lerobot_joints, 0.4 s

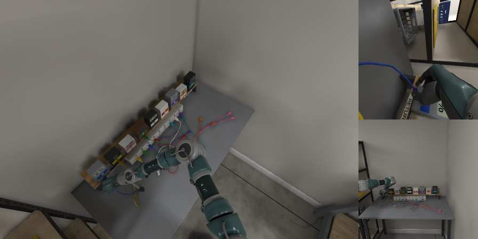R joints 77 65 -113 82 -23 -4 55, 636 -385 117, 61 -38 -70, 54 84 1, 6, tips 16 32 124, 15 62 126, 6 44 74, -10 40 66, -21 39 60. Torso joints 812. Base. Camera 225 -186 1119, 7 -55 -83, -99 -13 0
{"j1.pos": 77.3, "j2.pos": 65.2, "j3.pos": -113.1, "j4.pos": 82.4, "j5.pos": -23.0, "j6.pos": -4.0, "j7.pos": 55.2, "grip.pos": 6, "thumb_x.pos": 15.6, "thumb_y.pos": 32.0, "thumb_z.pos": 124.1, "index_x.pos": 15.2, "index_y.pos": 62.2, "index_z.pos": 125.9, "middle_x.pos": 6.1, "middle_y.pos": 43.8, "middle_z.pos": 73.9, "ring_x.pos": -9.9, "ring_y.pos": 40.1, "ring_z.pos": 66.1, "little_x.pos": -21.4, "little_y.pos": 39.4, "little_z.pos": 59.5, "t1.pos": 812.1, "forward.pos": 0.0, "left.pos": 0.0, "turn_left.pos": 0.0}

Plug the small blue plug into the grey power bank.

{"j1.pos": 78.8, "j2.pos": 61.6, "j3.pos": -117.8, "j4.pos": 83.4, "j5.pos": -17.0, "j6.pos": -16.7, "j7.pos": 55.8, "grip.pos": 6, "thumb_x.pos": 16.0, "thumb_y.pos": 32.4, "thumb_z.pos": 124.3, "index_x.pos": 15.3, "index_y.pos": 62.7, "index_z.pos": 125.8, "middle_x.pos": 6.3, "middle_y.pos": 44.0, "middle_z.pos": 73.7, "ring_x.pos": -9.9, "ring_y.pos": 40.2, "ring_z.pos": 65.6, "little_x.pos": -20.8, "little_y.pos": 39.4, "little_z.pos": 59.1, "t1.pos": 812.1, "forward.pos": 0.0, "left.pos": 0.1, "turn_left.pos": 0.0}
